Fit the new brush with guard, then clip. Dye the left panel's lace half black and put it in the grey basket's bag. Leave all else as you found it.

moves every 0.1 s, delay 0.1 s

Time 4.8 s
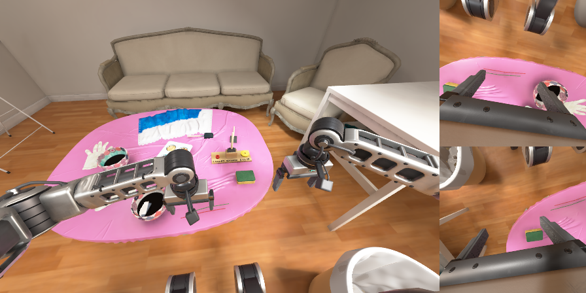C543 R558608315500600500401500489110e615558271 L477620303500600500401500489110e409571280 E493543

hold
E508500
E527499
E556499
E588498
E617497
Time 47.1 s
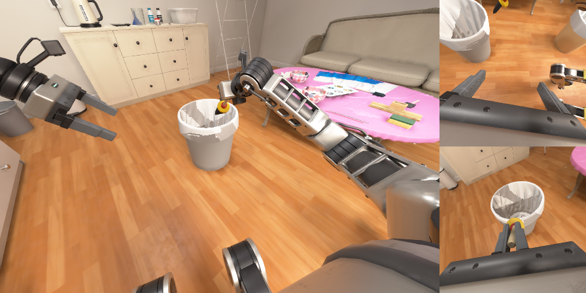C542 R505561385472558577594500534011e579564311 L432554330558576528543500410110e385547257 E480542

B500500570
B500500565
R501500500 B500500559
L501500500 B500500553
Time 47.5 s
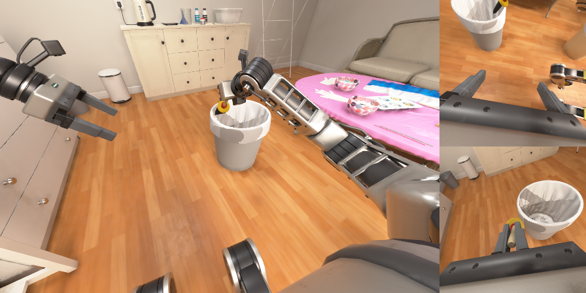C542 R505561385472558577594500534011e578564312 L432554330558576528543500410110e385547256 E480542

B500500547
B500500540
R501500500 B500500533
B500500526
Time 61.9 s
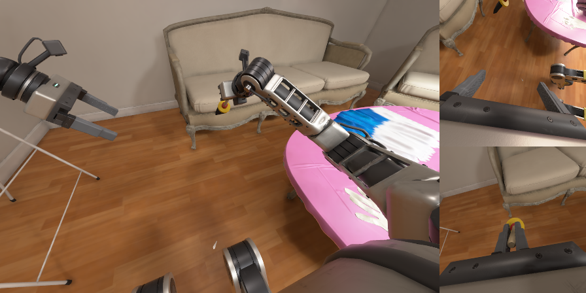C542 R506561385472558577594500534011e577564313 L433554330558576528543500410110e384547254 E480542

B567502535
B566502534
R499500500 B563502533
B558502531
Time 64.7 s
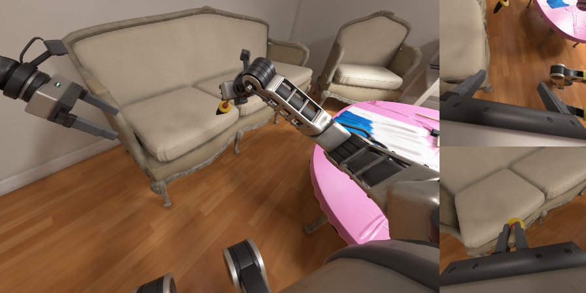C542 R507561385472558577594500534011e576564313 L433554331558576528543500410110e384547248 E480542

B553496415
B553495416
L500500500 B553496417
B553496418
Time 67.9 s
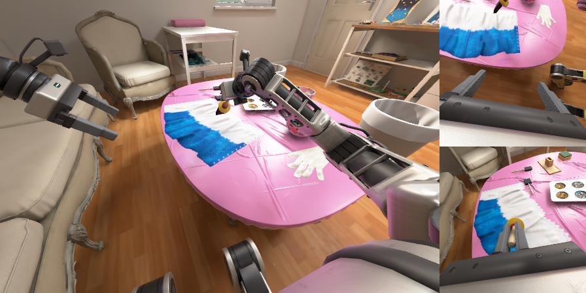C542 R506561385472558577594500534011e577564313 L433554330558576528543500410110e384547254 E480542

hold
hold
R510506514501497500500 L516515514501498499475
R520512527501493501500 L532530528502495497500
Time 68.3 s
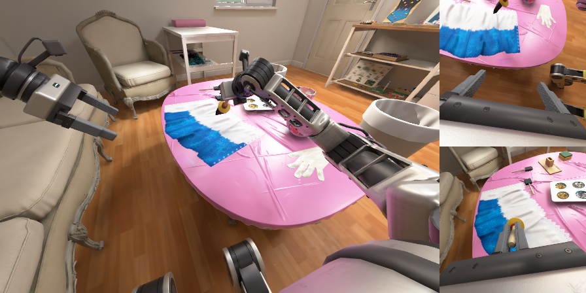C542 R506561386471557577594500535011e577564313 L433554331558576529544500410110e384547254 E480542

R525516533501492501500 L540537534502494496500
R525514533502492501500 L539536534502494497500
R525515533502492501500 L540536534502494497500
R525515532501493501500 L540536533502494497500
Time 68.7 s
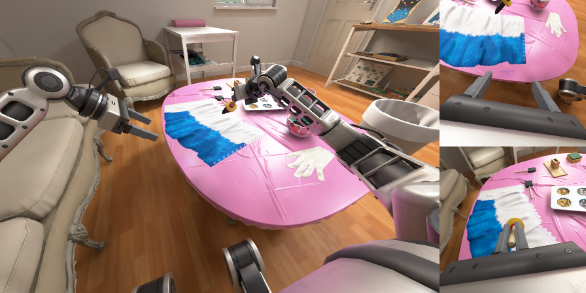C542 R517568400462556574589501546011e583563310 L450570345559573535551500414085e392554262 E480542

R524514532501493501500 L539536534502494497500
R522513530502493501500 L539536534503494496500
R514508518502495501500 L538536534503494496500
R505503506 L538536533503494497500e537510518
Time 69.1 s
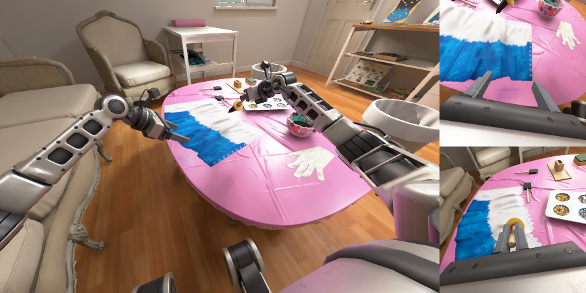C542 R526573412454554571584501554011e583562311 L465583358560569541557500418085e406562270 E480542

L537536532503494498500
L533535529503494498500
L525535522502496498500
L517533516
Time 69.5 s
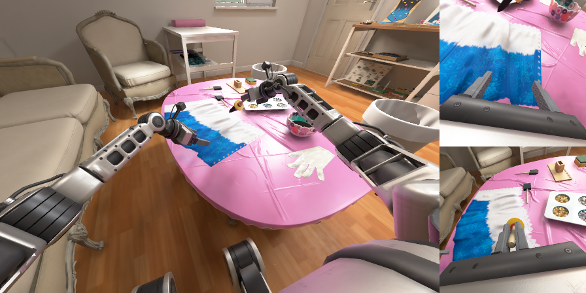C542 R527574413453553570583501555011e583562311 L482600372559565549564500423085e423566277 E480542

L510531510
L506526506500499500500
L502520503
L501514499
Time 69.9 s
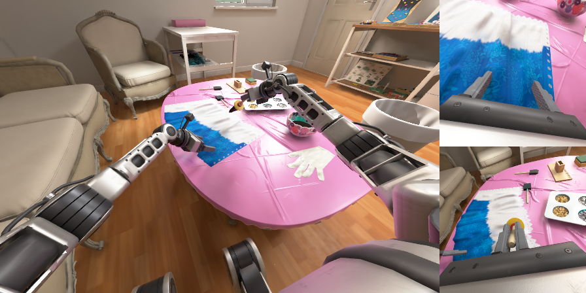C542 R527574413453553570583501555011e583562311 L486613376559564550565500424085e435567279 E480542

L504508494
L507506487
L509506483
L509506483
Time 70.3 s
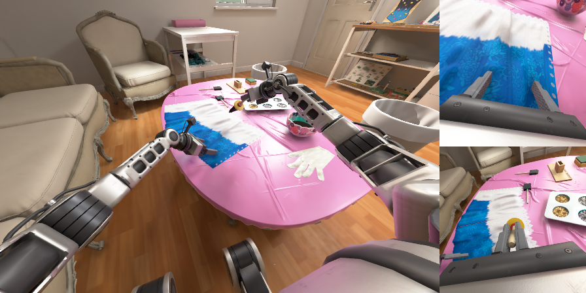C542 R527574413453553570583501555011e583562312 L488614373559563551565500424085e435570278 E480542

L506508489
L502509494
hold
hold
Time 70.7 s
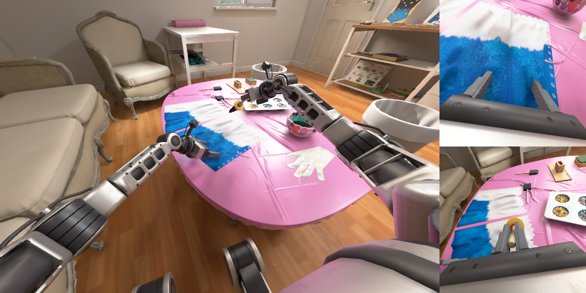C542 R527574414453553570583501555011e583562312 L490614370559563551565500424085e432573275 E480542

hold
hold
hold
R499501501
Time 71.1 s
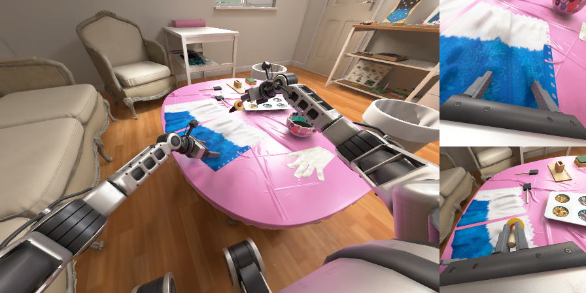C542 R527574414453553570583501555011e583562312 L490614370559563551565500424085e431573275 E480542

hold
hold
hold
R507515516501500501500
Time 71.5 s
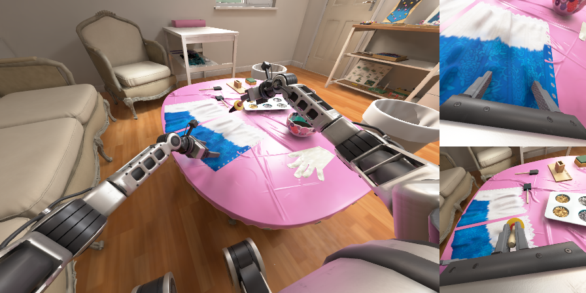C542 R527574414453553570583501555011e583562312 L490614370559563551565500424085e431573275 E480542

R513530532503500502500
R508533536504500503500
R500527534504500503500
R494524528504500502500
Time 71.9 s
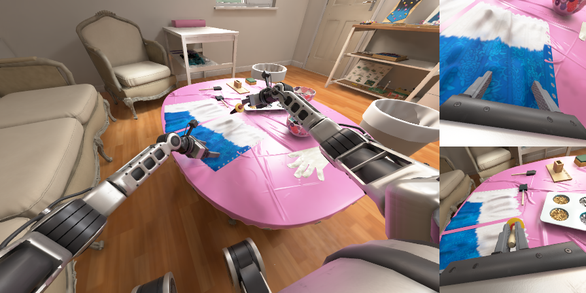C542 R530584426451549572583502556011e575563315 L490614370559563551565500424085e431573275 E480542

R492525520503501501500
R493520512
hold
R504504496498500499500
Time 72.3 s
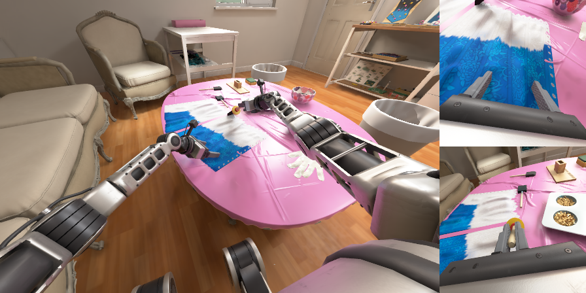C542 R527592433450545574583501555011e559559321 L490614370559563551565500424085e431573275 E480542

R511501486497500498500
R515501479496500497500
R516500473495499497500
R519500469494499497500
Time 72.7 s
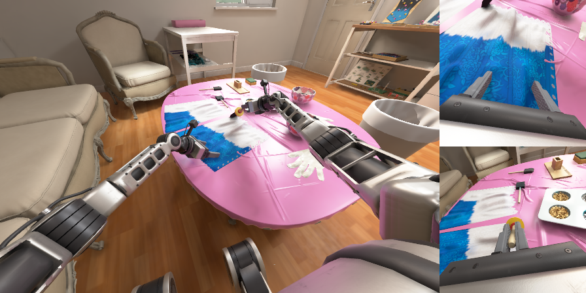C542 R531592428452548573584501555011e569564317 L490614370559563551565500424085e431573275 E480542

R523500465493499496500 L499510498
R523500464493499496500 Le500498501
R518501472493499496500
R509503486
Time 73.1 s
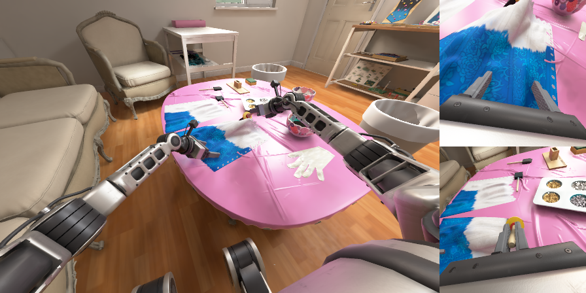C542 R541590413454555569583501555011e587565307 L490614370559562551565500424085e431573275 E480542

R504498494
R505488495
R505489494498500499500
R505504495498500499500
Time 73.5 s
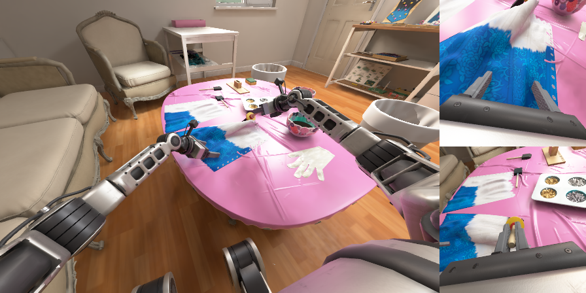C542 R543588409454558567583501556011e592563305 L490614370559562551565500424085e431572275 E480542

R503516497
R502511499
R507505493498500499500
R517503483496499497500
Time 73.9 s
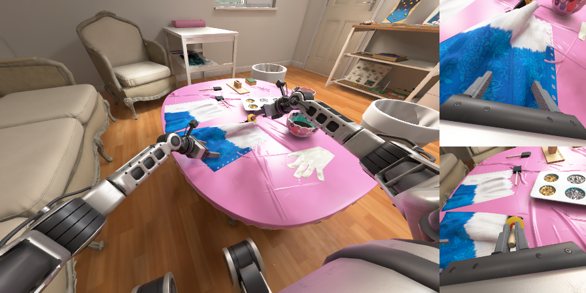C542 R544589407454559567583501556011e594563303 L490614370559563551565500424085e431572276 E480542

R525502475494499496500
R527502472493500496500
R526502472493500495500
R524502473493499495500
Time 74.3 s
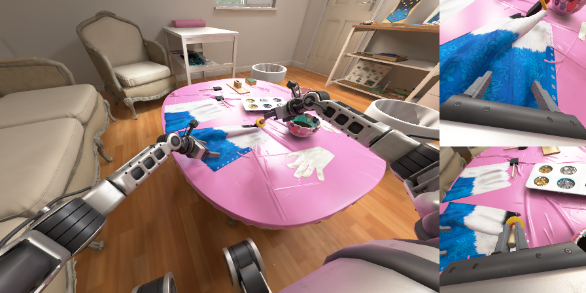C542 R553588399456563564583501556011e603559297 L490614370559562551565500424085e431572276 E480542

R518503479494499496500
R509504489495500497500
R504500496
R503491497
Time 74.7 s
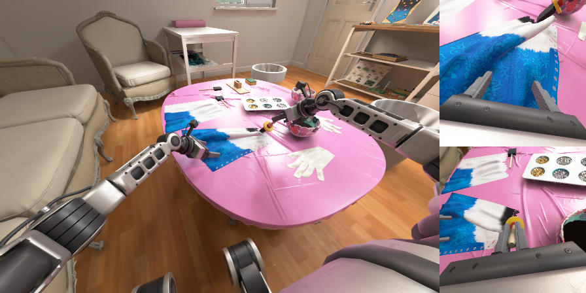C542 R560588391458568560583501556011e610552291 L490614370559562551565500424085e431572276 E480542

R502493498
R501506500
R500514501
R500510500
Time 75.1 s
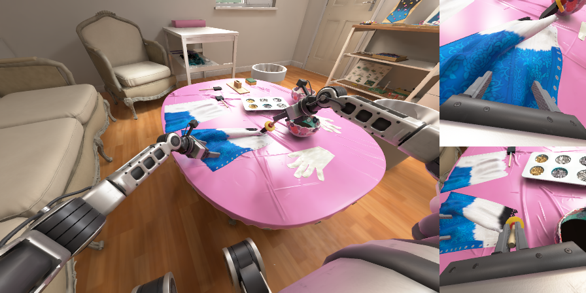C542 R561586390459570559583501556011e610551291 L490614370559562551565500424085e431572276 E480542

R503505495498500499500
R509504487496499498500
R514504482495499497500
R517503480495500497500
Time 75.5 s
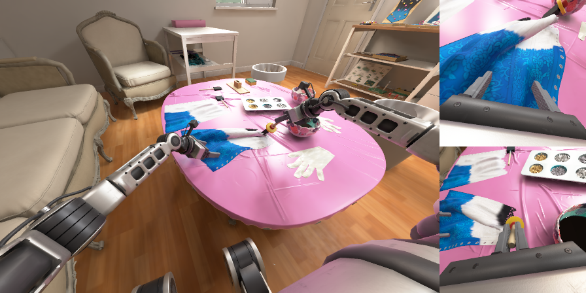C542 R562588388459569559583501556011e612549289 L490614370559562551565500424085e431572276 E480542

R513503483495500497500
hold
R502496497
R502483498
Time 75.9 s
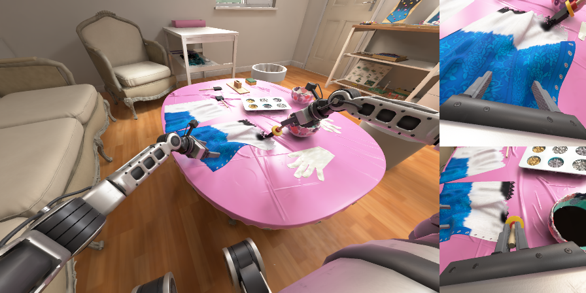C542 R567587382461573556583501556011e616542285 L490614370559562551565500424085e431572276 E480542

R501478499
R500487500
hold
hold
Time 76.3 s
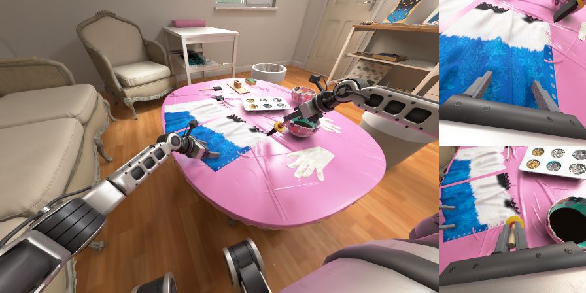C542 R567581381461574555583501556011e616540284 L490614370559563551565500424085e431572275 E480542

hold
R485506515502501502500
R471513527505502503500
R473520526504502503500
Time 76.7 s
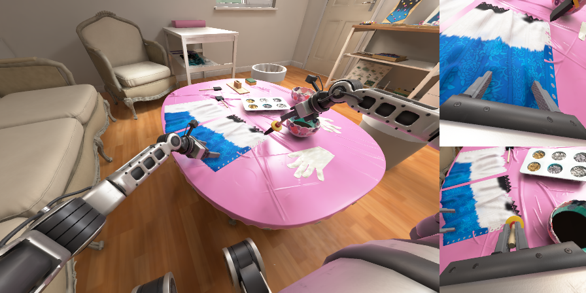C542 R563583385460572557583502556011e615544286 L490614370559563551565500424085e431572275 E480542

R485520518503502502500
R494515510
R499506502
R507504491498500498500
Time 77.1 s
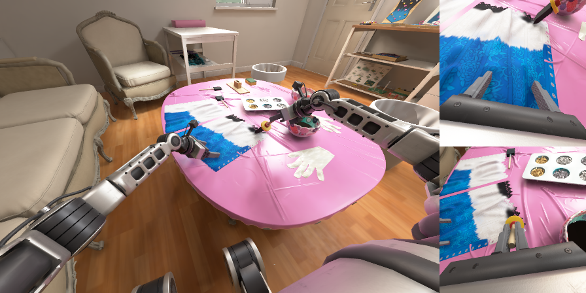C542 R557588392460568561584501554011e608554292 L490614370559563551565500424085e431572276 E480542

R512504484496499497500
R510504487
R505503494
R502496497497500499500
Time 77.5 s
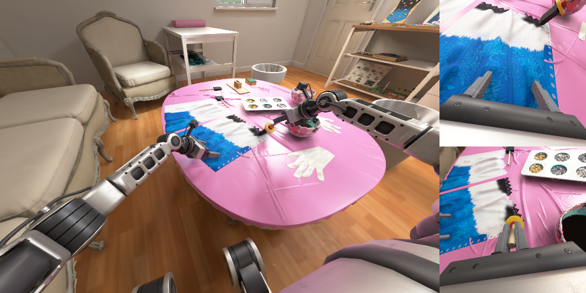C542 R561588388460569560584501554011e612550289 L490614370559562551565500424085e431573276 E480542

R501490497497500499500
R501498499
R500512500
R499514500
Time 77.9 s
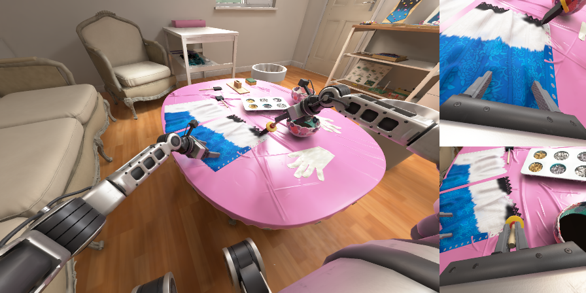C542 R561587387461572558584501554011e612549289 L490614370559562551565500424085e431572275 E480542

R501507499
R507505491497500498500
R513505483496500497500
R516504479495500497500
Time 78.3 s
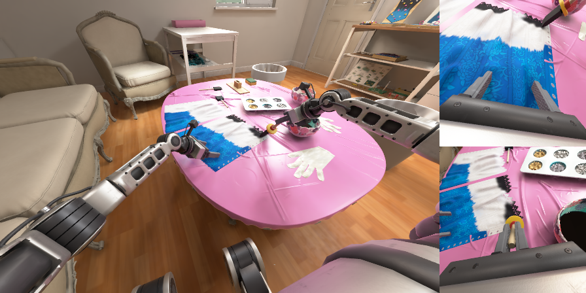C542 R563588385461571559584501554011e613548288 L490614370559562551565500424085e431573276 E480542

R516504479494500497500
R510504486495499497500
R504503494
R498491502498500499500
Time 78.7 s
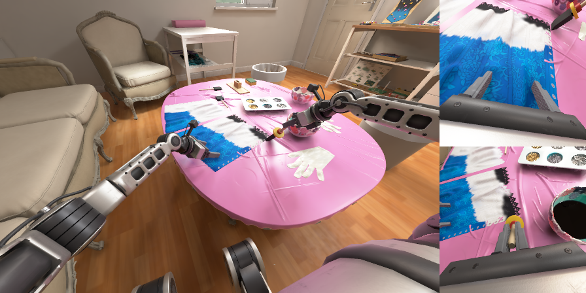C542 R568587378463574556584501555011e617538283 L490614370559562551565500424085e431573276 E480542

R493480508499500500500
R482483523503500502500
R471496535505501503500
R465504542506501504500
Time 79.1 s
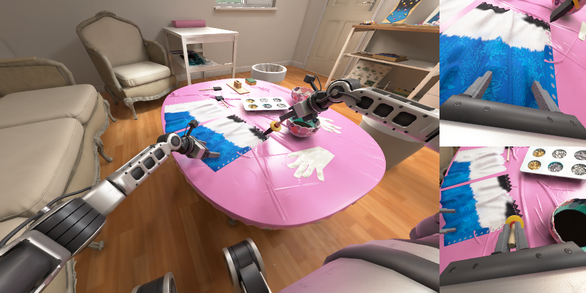C542 R564582383462574556584501555011e615545286 L490614370559562551565500424085e431573276 E480542

R465504542507501504500
R468509541507501504500
R472514539506500504500
R480519529504500503500
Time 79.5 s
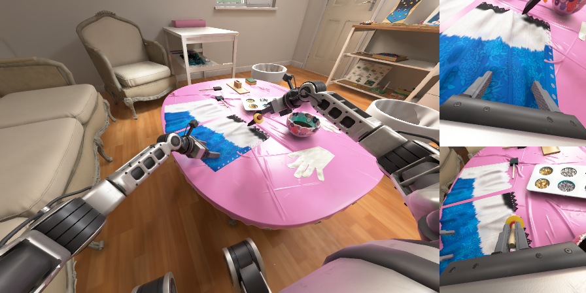C542 R549584400459566562584501554011e599560300 L490614370559563551565500424085e431572275 E480542

R489521517503501501500
R496515508
R501508501
R510505490497500498500
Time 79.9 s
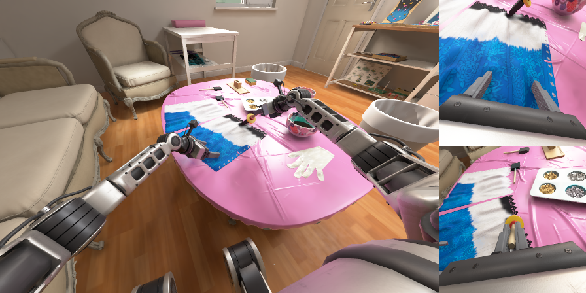C542 R543590409457562566584501554011e591564305 L490614370559563551565500424085e431572276 E480542

R517504481495500497500
R521503476494500496500
R517503475494499497500
R513504484
